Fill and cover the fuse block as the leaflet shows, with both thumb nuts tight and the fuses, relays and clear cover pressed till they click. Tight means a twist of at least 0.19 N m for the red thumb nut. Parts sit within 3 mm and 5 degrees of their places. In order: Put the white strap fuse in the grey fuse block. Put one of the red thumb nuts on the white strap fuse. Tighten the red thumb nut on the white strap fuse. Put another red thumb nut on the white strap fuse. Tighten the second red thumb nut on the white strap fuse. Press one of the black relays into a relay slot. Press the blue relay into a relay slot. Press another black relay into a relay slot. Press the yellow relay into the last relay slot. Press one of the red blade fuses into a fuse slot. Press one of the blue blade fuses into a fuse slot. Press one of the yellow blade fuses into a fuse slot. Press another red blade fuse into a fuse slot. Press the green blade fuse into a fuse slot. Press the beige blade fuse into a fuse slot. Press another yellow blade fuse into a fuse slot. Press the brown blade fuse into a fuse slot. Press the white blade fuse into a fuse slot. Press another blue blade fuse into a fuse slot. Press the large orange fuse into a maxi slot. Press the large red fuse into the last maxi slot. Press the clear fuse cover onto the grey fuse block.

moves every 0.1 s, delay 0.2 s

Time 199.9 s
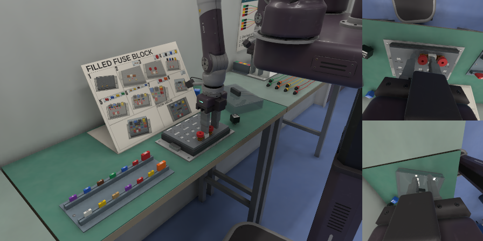C530 R582608545500600500573500431026e584482539 L524625453499600500426500433037e519499463

L501499498500486500500
L501499498500464500500
L500500499501450500500
L500500499501447499500
L500499498500448499500
L500499498500448500500
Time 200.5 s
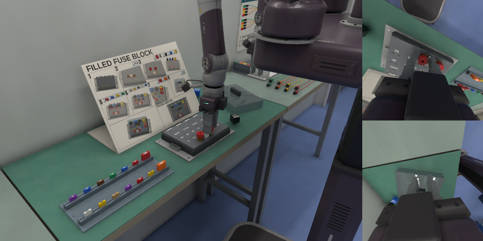C530 R582608545500600500573500431026e584481539 L524625453499600500464500407037e519499462

L501500499500447500500
L501500499500447500500
L500499499500447500500
L500499499500447499500
L500499499501447499500
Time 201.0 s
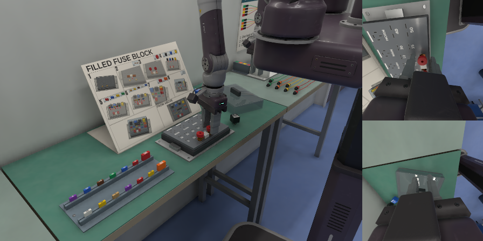C530 R582608545500600500573500431026e584481539 L524625453499600500560500420037e520499462

L500499499500448500500
L501500499500447500500
L501500499500447500500
L500499498501448499500
L500499499501447499500
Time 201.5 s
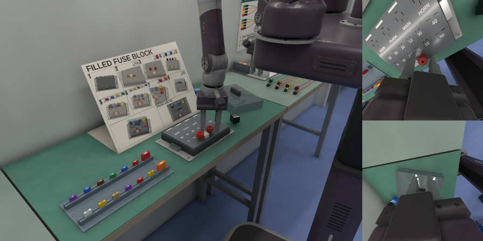C530 R582608545500600500573500431026e584481539 L524625453500600499600500510037e520499462

L500499499500447500500
L500500499500448500500
L500500499501462500500
L500499499500483500500
Le496500504
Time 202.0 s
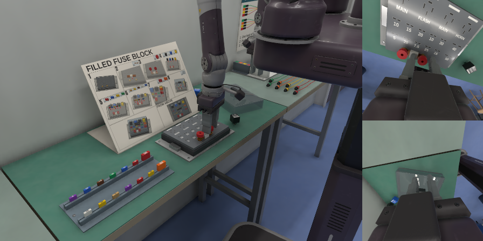C530 R582608545500600500573500431026e584481539 L524625453500600499544501590037e519499462

L501499499501500500463
L501500498
hold
hold
hold
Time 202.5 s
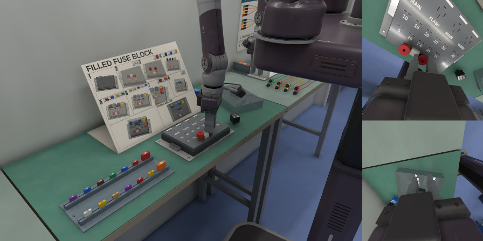C530 R582608545500600500573500431026e584481539 L524625453500600500530500595023e519499462

L500500499500514500500
L500500499500536500500
L500500499500550500500
L500500499500553500500
L500500499500552500500
L500500499500553501500
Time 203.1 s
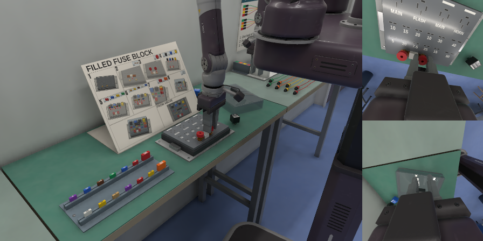C530 R582608545500600500573500431026e584481539 L524625453500600500570500571023e519499462

L500500499500553501500
L500500499500553501500
L500499499500553501500
L500499499500552501500
L500499499500553501500
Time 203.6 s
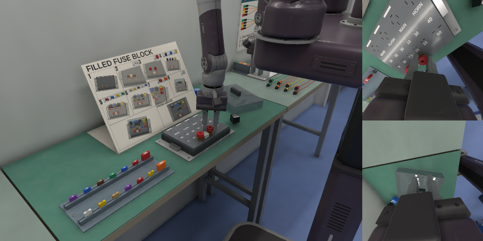C530 R582608545500600500573500431026e584482539 L524625453500600500597499478023e519499461

L500499499500553501500
L500499499501553501500
L500499499501553501500
L500499499500495500500
hold
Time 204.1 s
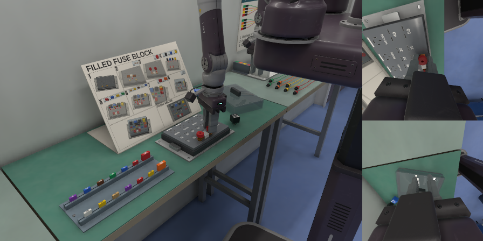C530 R582608545500600500573500431026e584481539 L524625453500600500533500406023e519499462

hold
hold
hold
L500499499500510500500
L500499499500519500500
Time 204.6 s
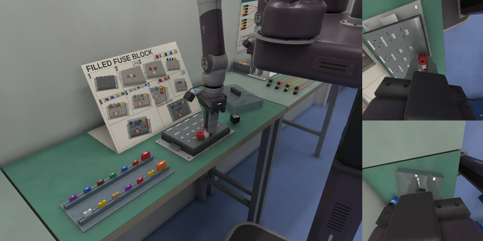C530 R582608545500600500573500431026e584481539 L524625453500600499537500407023e520499461

L500499499500523500500
L500499499500522500500
L501499499500514500500
hold
hold
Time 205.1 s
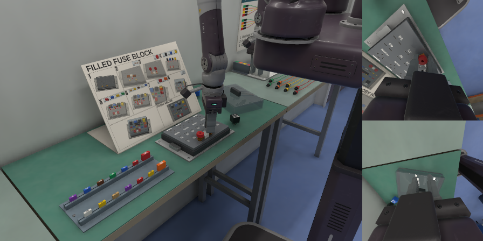C530 R582608545500600500573500431026e584481539 L524625453500600499506499400023e519499461

L501499499500502500510
L501499499500502500507
R500499497500500500518 L500498499
R494499487500503500500 L500489498501500500500
R488499475501506500500 L499480496502498500500
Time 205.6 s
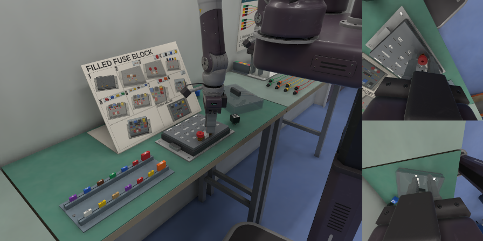C530 R582608545500600500573500431026e584481539 L524625453500600499503499400030e520498462

R483502464501508500500 L491479486501490499500
R479506457501509500500 L482482474500481499500
R477509455500509500500 L475485466500474500500
R478510455499510500500 L471487462500471500500
R478511455499510501500 L471488459499470500500
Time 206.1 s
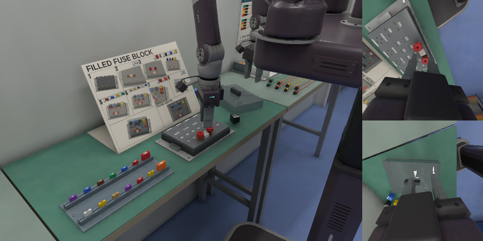C530 R573610529500600501563500422044e573483531 L519616446500600501522501402030e514490456

R478511456500510501500 L472488458499470500500
R479512456500510501500 L472489459499470501500
R479513456499510502500 L471490459499470501500
R479514457499510501500 L470491459499470500500
R479514459499509501500 L472493460499471500500
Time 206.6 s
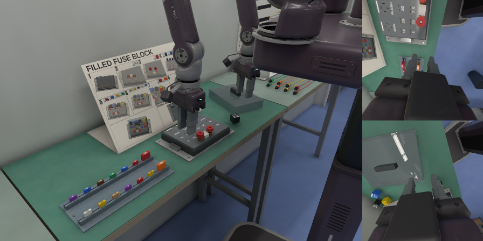C530 R560617505501600501546500411044e552490512 L502609425500600501571501430030e494484431

R483514467499508501500 L477496467499475500500
R489512476499506501500 L483500476499481500500
R495507488 L492501488499490501500
hold
R500500501
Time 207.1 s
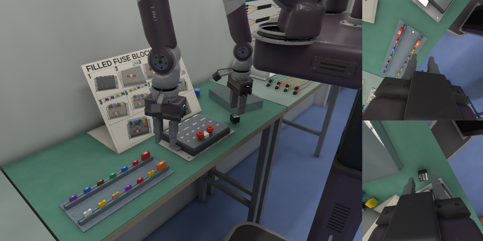C530 R551624487501600501533501406044e541498488 L490608407500600502594501467030e487480408

L501499501499500500500
hold
L501499499
R501501500
R501510500499501501500
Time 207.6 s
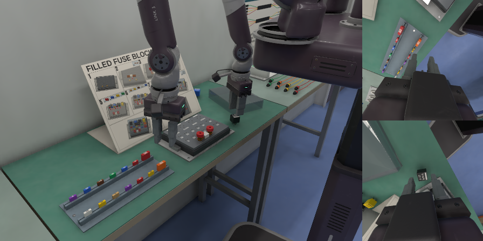C530 R551624487501600501533500406044e541499488 L489608407500600500595501468030e486480408

R500519501
R500518501
R501512500
R501506500 L501499500
hold
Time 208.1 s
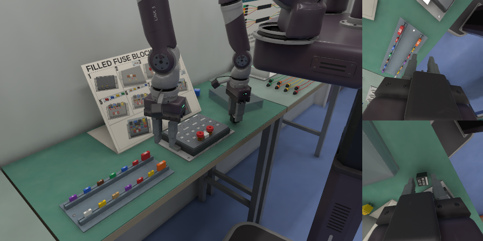C530 R550631487500600500532500405044e540505489 L490608407500600500595501468030e486480408

R501499500
R501499500500500500460
R501499500500500500460
R501499500500500500471
hold
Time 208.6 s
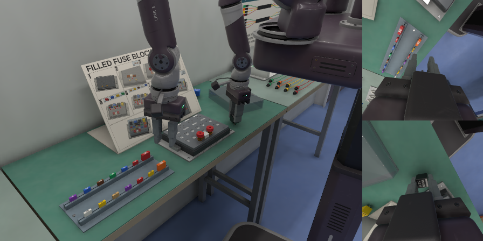C530 R550633487500600500532500405027e540507489 L490608407500600500595501468030e486480408

hold
hold
hold
hold
R501500501
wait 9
Re459511508
Re455513509
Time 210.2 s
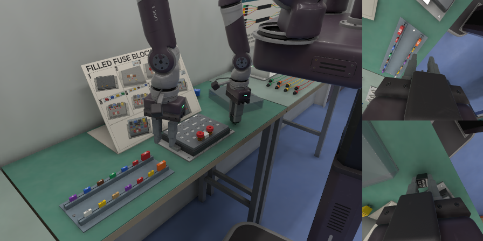C530 R550633487500600500532500405027e540507489 L490608407500600500595501467030e486480408

hold
Re486507503 Le499500500
R503491500
R502477500501500501500
R496476498501490501500
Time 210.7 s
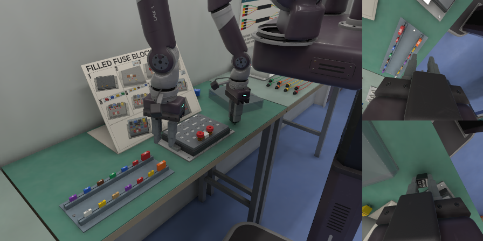C530 R550632487500600500532500405027e528510491 L489608407500600500595500467030e486480408

R489485494500476500500
R483492491500466499500
R479494489500461499500
R478494488500459500500
R477494488499459501500
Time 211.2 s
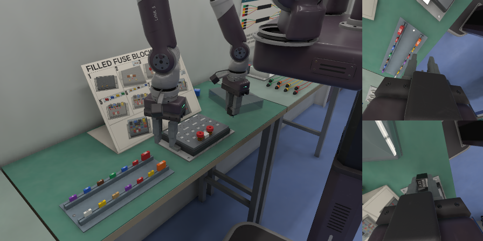C530 R546624485500600501560501420027e527500486 L490608407500600500595501468030e486480408

R478495489499459500500
R478496489500459500500
R477496489500459500500
R477496488500459500500
R478496488500459500500
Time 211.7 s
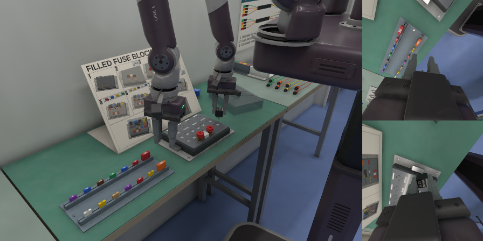C530 R533621478500600500599500488027e527495478 L490608407500600500595501467030e486480408

R479496489499459500500
R483497491499468501500
R490498495500481501500
R494499497500487500500
R495499497500488500500
